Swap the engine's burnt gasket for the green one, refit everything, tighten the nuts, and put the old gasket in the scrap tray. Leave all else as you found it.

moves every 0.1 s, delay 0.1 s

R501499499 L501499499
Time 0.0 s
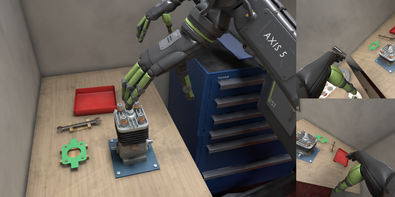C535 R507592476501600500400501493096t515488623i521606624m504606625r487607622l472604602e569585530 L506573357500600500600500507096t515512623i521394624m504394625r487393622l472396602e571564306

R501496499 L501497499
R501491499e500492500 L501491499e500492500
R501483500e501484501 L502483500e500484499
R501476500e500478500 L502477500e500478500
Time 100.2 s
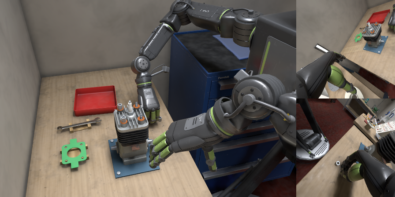C535 R502672459498600503532504405004t517534624i524555626m506552625r490543556l478542551e536583525 L519607346501600500596500472096t515512623i521394624m504394625r487393622l472396602e598568286

R501498499500499500500t500495500i500505500m500506501
R501492500t499491500i500512500m500515501r500500503l501498502
R501483500500501500500t499493500i499510500m500514501r500499504l500499503
R498472497500509500500t499499500i499506500m500508500r500498507l501498506
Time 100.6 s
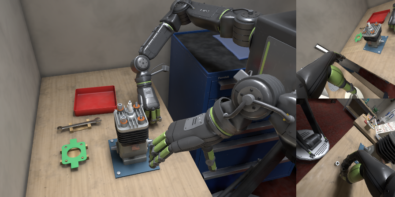C535 R502670458498600503532503405020t516527624i525563625m506562625r490543557l478541552e536583525 L519607346501600500596499472096t515512623i521394624m504394625r487393622l472396602e598568286

R494463495499519500500t499502500i499501500m500501500r500499504
R489458492498531500500i500499500r499501503l500499502
R486457490497539500500r500500502l500500502
R486458490497539500500r500500502
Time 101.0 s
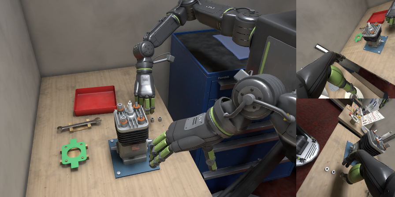C535 R499656456499600502505502400024t515527624i524566625m506566625r490541563l479539557e544580531 L519607346501600500596500472096t515512623i521394624m504394625r487393622l472396602e598567286

R487460490497538501500
R487462490497537501500r500499501l501500501
R488464490498535501500r500499501
R488464490498535501500l500500501
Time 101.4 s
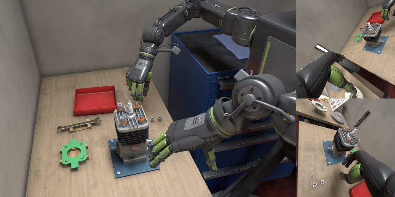C535 R492636452497600497445496417023t515528624i524566625m506566625r490541565l479539559e550579534 L519607346501600500596500472096t515512623i521394624m504394625r487393622l472396602e598568286

R488464489498537502500r500500501
R488464488498539502500r500500501
R489469484498540503500e462488478 Le501500500
R492478477499541503500
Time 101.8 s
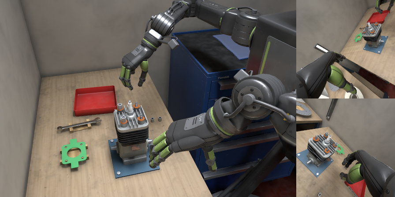C535 R486621446494600496409493459023t515528624i524566625m506566625r490540566l478539559e544578531 L519607346501600500596500472096t515512623i521394624m504394625r487393622l472396602e597568286

R495485471500542503500
R497491466500544503500
R497494464501545503500e442479417
R498494463502545503500e456469410
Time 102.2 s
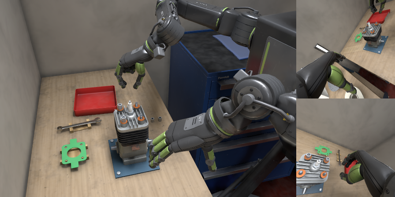C535 R484616433489599500403489522023t515528624i524566625m506566625r490540566l478539559e520570510 L519607346501600500596499472096t515512623i521394624m504394625r487393622l472396602e598567286

R498493463503545502500e472463408
R498493464503546502500e487464410
R497493465503545502500e499469415
R497493467504543502500e509475421
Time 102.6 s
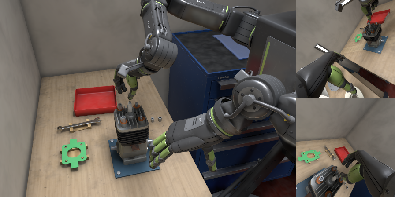C535 R482613418490599512440484579021t514529624i524566625m506566625r490540566l478539559e507555471 L519607345501600500596500472096t515512623i521394624m504394625r487393622l472396602e598567286

R497495469503540501500e514485426
R496501473502534501500e515497437
R497508480501526501500e513505450
R499518490500514501500e506511471
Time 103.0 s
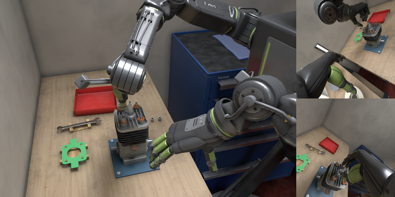C535 R481613405498598520491480598023t515528624i524566625m506566625r490540566l478539559e513548439 L520607345500600500596500472096t515512623i521394624m504394625r487393622l472396602e598567286

R500524498
R500522502
R501516502
R501510501
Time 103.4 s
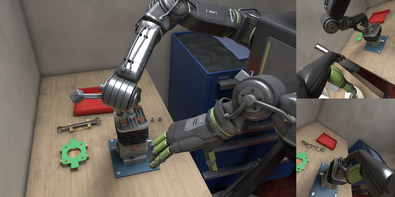C535 R481622403499598520499480598023t515528624i524566625m506566625r490540566l478539559e513553431 L519607346500600500596500472096t515512623i521394624m504394625r487393622l472396602e598567286

R501506501
R501503501
hold
R501499502
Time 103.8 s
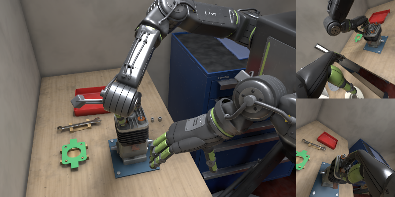C535 R481625403499598520499480598022t515528624i524566625m507566625r490540566l478539559e513555431 L520607345500600500596500472096t515512623i521394624m504394625r487393622l472396602e598567286

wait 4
Rm500501500
hold
hold
R502499502t500505500i500495500m500496500
R502499502500499500500
R502499502500498500500t500505500i500495500m500495500
R501499502500497500500t500505500i500494500m500495500
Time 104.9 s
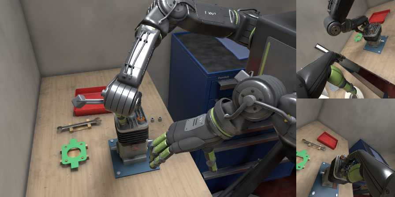C535 R481625403499598520498480598015t515532624i524562626m507562625r490540566l478539559e513555431 L519607345500600500596500472096t515512623i521394624m504394625r487393622l472396602e598567286

R501499502499488500500t500505500i500495500m500495500
R501499502498476500500t500499500i500494500m500495500
R502499503497461499500m500495500
R502499504496450498500t500507498i499498499m500499499e497479538
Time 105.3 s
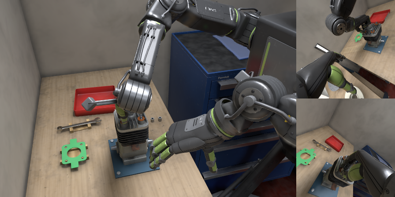C535 R481625403494598518471481594008t515533625i524556626m507557626r490540566l478539559e513551435 L520607345500600500596500472096t515512623i521394624m504394625r487393622l472396602e598567286

R501499503495446497500t501516496i499496498m499497498r500500498l501500498
R501500503495445495500t502524492i498493497m499494496r500500497e494495559
R500499503496445494500i498491496m499493496l501500497
R499499503497445493500t500521492i498489496m500492496r500500497e499511571
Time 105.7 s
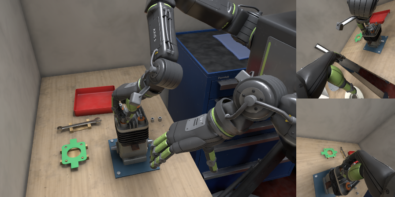C535 R482625403490599504410490543004t517536624i524556626m506555624r490540564l479539558e511544455 L520607345500600500596500472096t515512623i521394624m504394625r487393622l472396602e598567286

R498498503499446493500r500500497l500500498
R498498502500448494500t497519492l500500498
R498498501501453495500t495518493m500494498r500500497l500500498
R499498500502458496500
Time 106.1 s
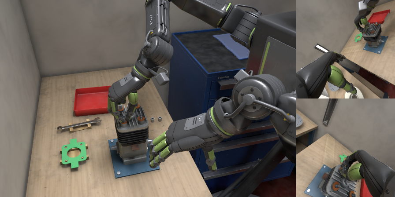C535 R481625404499600499406499465002t519537624i525556625m506554624r490540561l479540555e512549484 L519607346500600500596500472096t515512623i521394624m504394625r487393622l472396602e598567286

R499499500502462497500r500501497l500501498
R500499500501464498500
R500499500501466499500t495519492m500495497r500501498l500501498
R500499499501466499500e495524506
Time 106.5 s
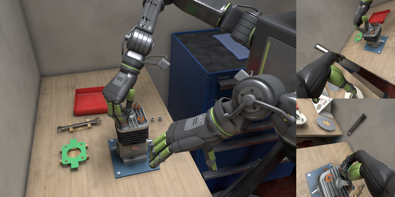C535 R481624404502600502441502420002t518537624i525555625m506554624r490541558l479540553e514554493 L519607346500600500596500472096t515512623i521394624m504394625r487393622l472396602e598567286

R501499499501464500500t495519492r499501498l500501498e492537505
R501498500500462500500e491541500
R501498500500460500500e490539492
R501499501499457500500
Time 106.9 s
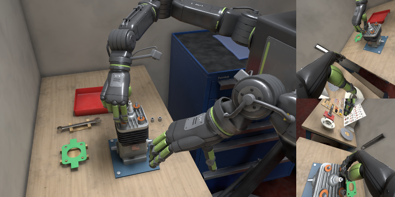C535 R480624404500600503491503400003t516537624i525555625m506555624r490542556l478542551e512567496 L519607346500600500596500472096t515512623i521394624m504394625r487393622l472396602e598567286

R501499501498453500500
R501499501497449499500
R501499501497446497500e486510453
R501499500497445495500
